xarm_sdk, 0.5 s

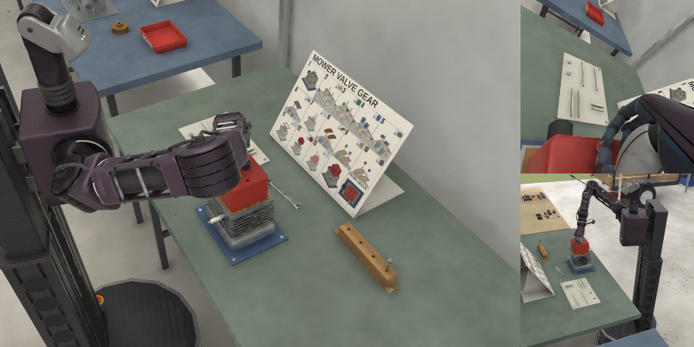R 398 -8 210, 0 -1 -100, 32 95 -1, 1, tips 14 29 89, 17 48 92, 6 37 57, -8 34 51, -17 33 47. Base. Camera 209 -927 1080, 20 68 -70, 96 -27 1
arm.set_servo_cartesian([397.6, -8.4, 210.3, -179.7, 0.4, 161.4])
arm.set_gripper_position(15)
arm.move_thumb(14.4, 28.7, 89.3)
arm.move_index(16.6, 48.4, 91.6)
arm.move_middle(5.6, 36.9, 56.8)
arm.move_ring(-8.3, 33.5, 51.1)
arm.move_little(-17.4, 33.1, 46.5)
base.move(0.0, 0.0, 0.0)

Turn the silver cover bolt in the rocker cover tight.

arm.set_servo_cartesian([396.9, -11.7, 211.0, -180.2, 0.1, 115.4])
arm.set_gripper_position(0)
arm.move_thumb(15.9, 35.5, 86.4)
arm.move_index(17.3, 39.5, 86.8)
arm.move_middle(5.6, 38.0, 52.9)
arm.move_ring(-8.2, 34.4, 47.9)
arm.move_little(-17.7, 34.1, 43.4)
